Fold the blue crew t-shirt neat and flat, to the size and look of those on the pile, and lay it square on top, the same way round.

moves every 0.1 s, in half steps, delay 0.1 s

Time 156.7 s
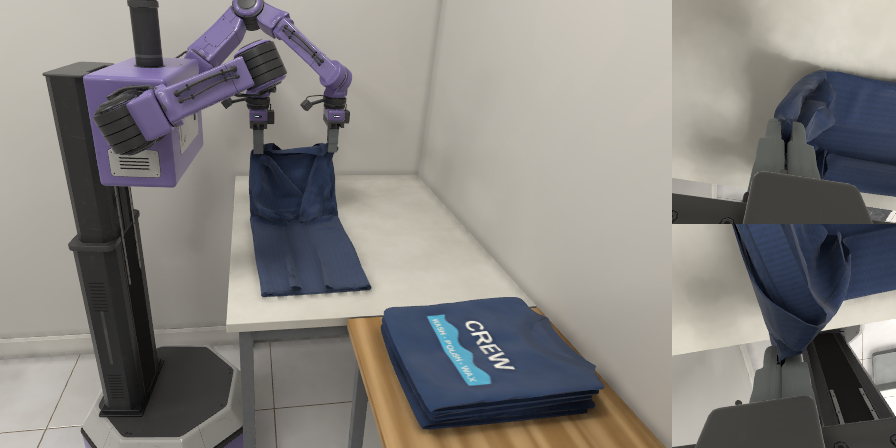C526 R449609589500600500517500402005e463536508 L503609603500600500517500402006e437515637

R512500480499508499500 L516500465500508500500 B500500520
R515500478499510499500e507498479 L516500462500508500500 B500500520
R516500476500510500500 L519500459500510500500 B500500521
R516500476500510500500 L521498458500510500500 B500500522
R516500476500510500500 L522498457499510499500 B500500524
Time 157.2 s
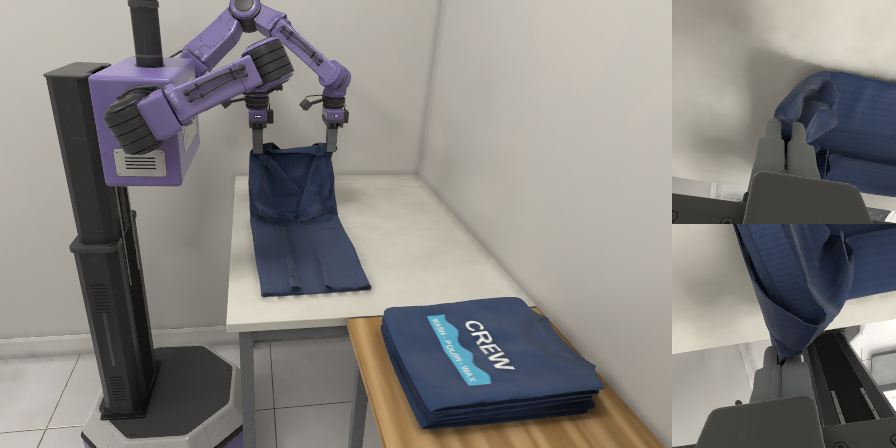C526 R448609590500600500518500402005e467536510 L503609604500600500518500402006e435517636

R517500475500510500500 L521500455499510499500 B500500524
R516500473500510500500 L522500454499510499500 B500500525
R518498472500510500500 L522500451500512500500 B500500525
R519498471500512500500 L525500448500512500500 B500500526
R520498469499512501500e510496470 L524500447500512500500e529514472 B500500526
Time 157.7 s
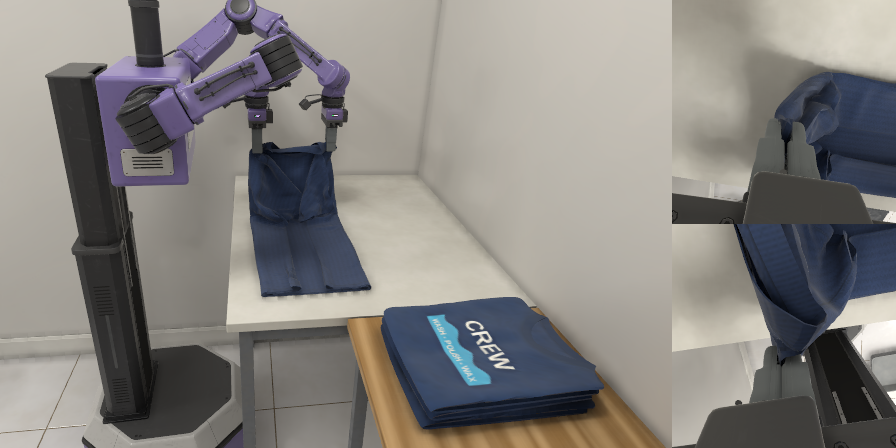C526 R448609591500600500519500402005e471534513 L502609605500600500519500402006e432518634

R520500469499512501500e512498469 L526500447500512500500 B500500526
R519500471499512501500e512498469 L526498447500512500500 B500500526
R520500469500512500500e509494469 L525500445500512500500 B500500526
R520500469500512500500e509492469 L525500445500512500500 B500500527
R520500469500512500500e509494469 L525500442499512499500 B500500527
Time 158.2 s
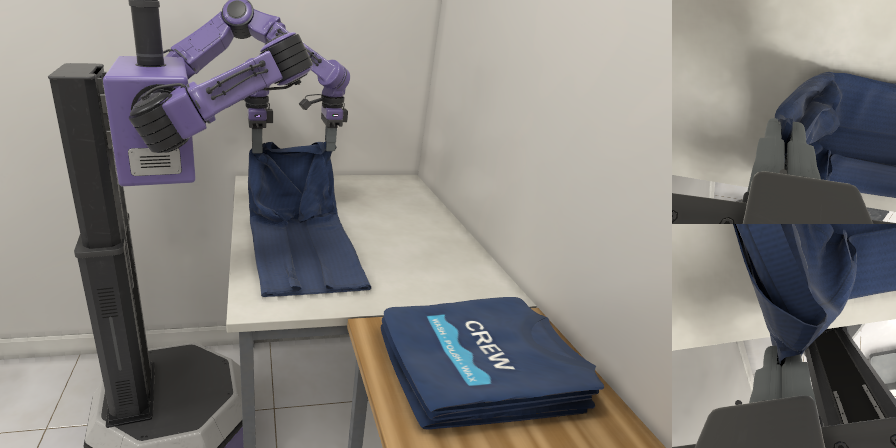C526 R448609591500600500520500402005e477533515 L502609606500600500520500402006e430521633

R520500469499514499500e509494469 L527498444499514499500 B500500526
R520500469499514499500 L528500445500514500500 B500500525
R520500469500514500500 L528500445500514500500 B500500525
R520498469500512500500 L528500445500512500500 B500500526
R520498469500512500500 L525500445500512500500 B500500525
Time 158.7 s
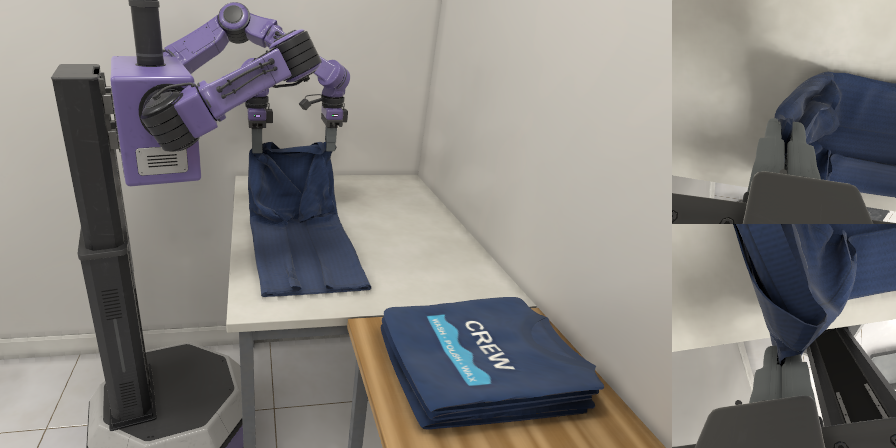C526 R448609591500600500519500402005e481531517 L502609606500600500519500402006e427525630

R519498471500512500500 L525498448500512500500 B500500524
R519500471500512500500 L525500448500512500500 B500500523
R519500471500512500500e510500470 L525500448499512499500 B500500523
R520500472500510500500 L524500450499512499500 B500500522
R518500472500510500500 L522500451500512500500 B500500521
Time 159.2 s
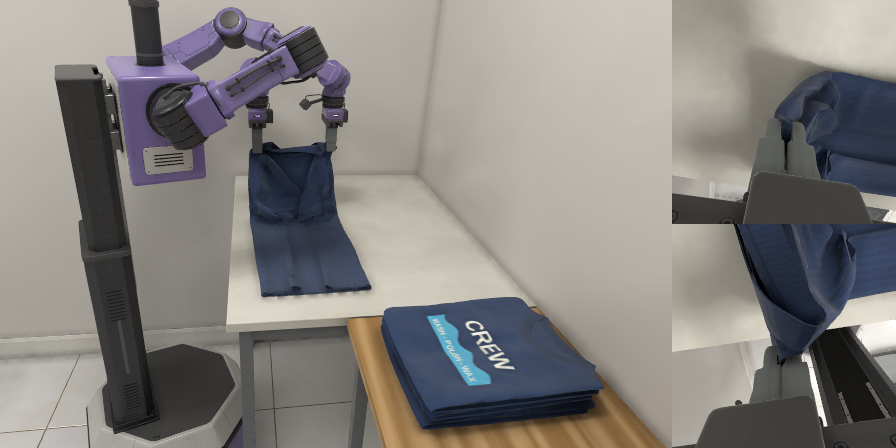C526 R448609591500600500519500402005e485530519 L502609605500600500519500402006e425528627

R517500475500510500500 L522500454500510500500 B500500520
R516500476499510499500 L522498454501510499500 B500500519
R516500476499510499500 L519500457501510499500e519520476 B500500518
R515500478500510500500 L519500459500510500500 B500500516
R515498478500510500500 L518500461500508500500 B500500515
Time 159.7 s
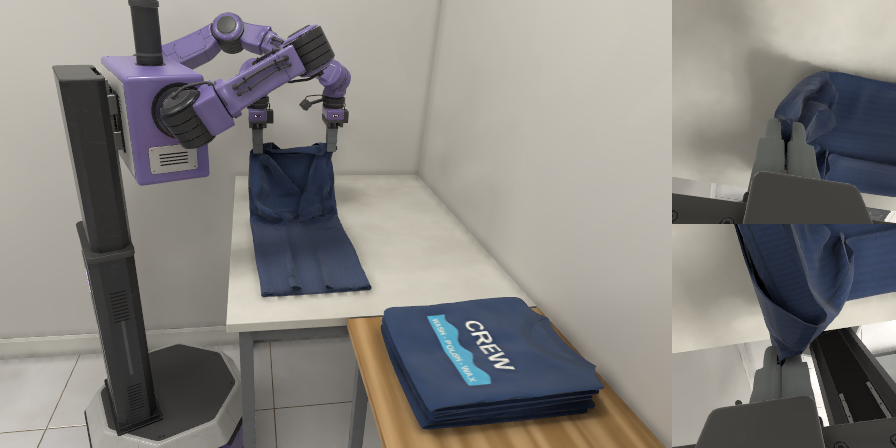C526 R448609590500600500518500402005e488529521 L503609604500600500518500402006e424532624

R513500479500508500500 L518500464500508500500 B500500514
R513500479499508501500 L516498465500508500500 B500500513
R510500482499506501500e509504480 L515498469500508500500 B500500511
R510498485500506500500 L513500471500506500500 B500500510
R509500486500506500500 L512500475500506500500 B500500509
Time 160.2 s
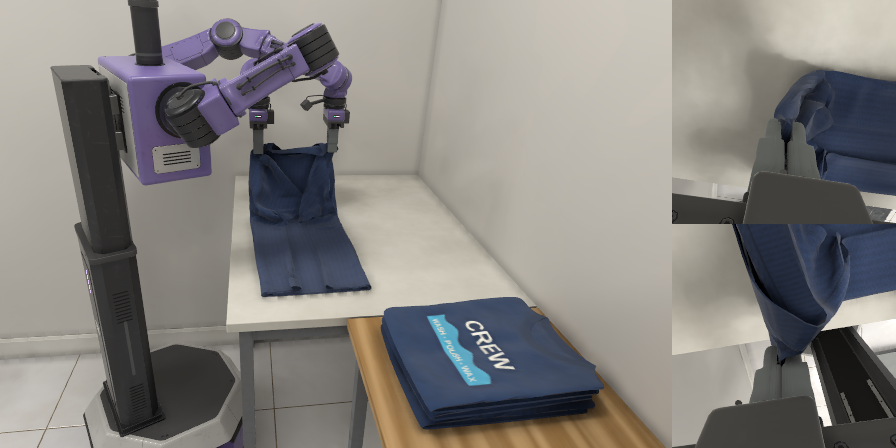C526 R449609589500600500517500401005e490528521 L503609602500600500517500401006e424535621

R507500487500506500500 L512500478 B500500507
R506500489 L509498480500504500500 B500500505
R506498492500504500500 L507500482500504500500 B500500504
R506500492 L506500486
R504500493 L504500490
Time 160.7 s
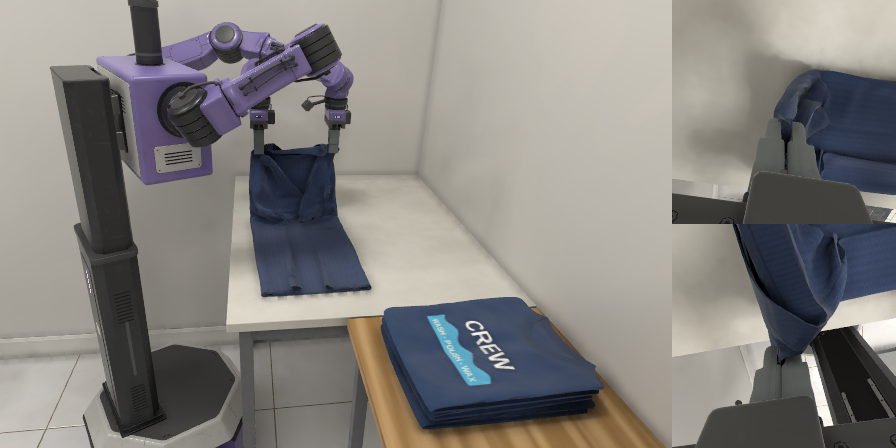C526 R450609588500600500516500401005e491528520 L504609600500600500516500401006e424537618

R503500494500502500500 L503500492500502500500
R501500496 L503500492
hold
hold
hold
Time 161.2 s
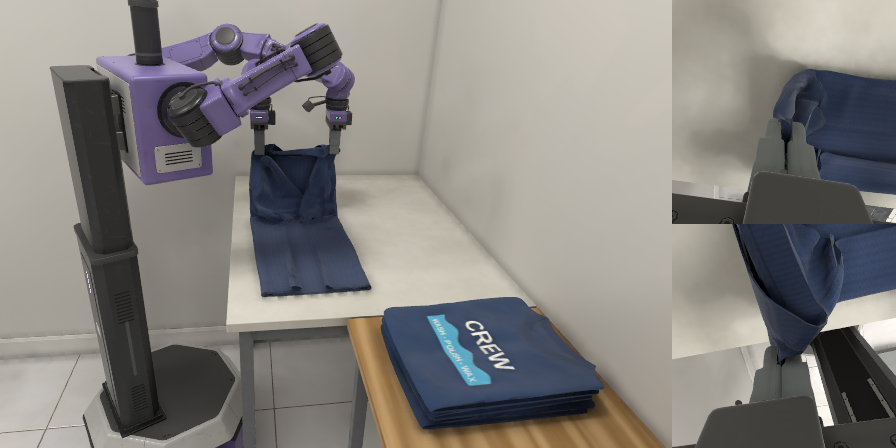C526 R450609587500600500515500401005e491528519 L505609599500600500515500401006e425538617

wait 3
R494506514 L494506517
R491514531500498500500 L488514537500498500500
R486530549 L485530556
R485544565e487528570 L483544569
R482560576e486540583 L484560579
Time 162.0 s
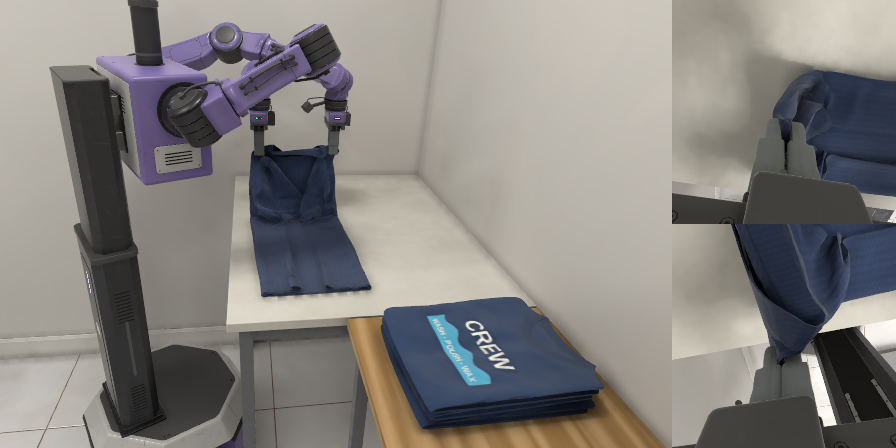C526 R449612592500600500515500401005e490530527 L503612605500600500516500401006e423538622

R481570582e480548589 L484570585
R480578586e476556590 L483578586
R480582589e469564591 L481582590
R478586590e466570586 L480586589
R478588590e459574584 L481586590
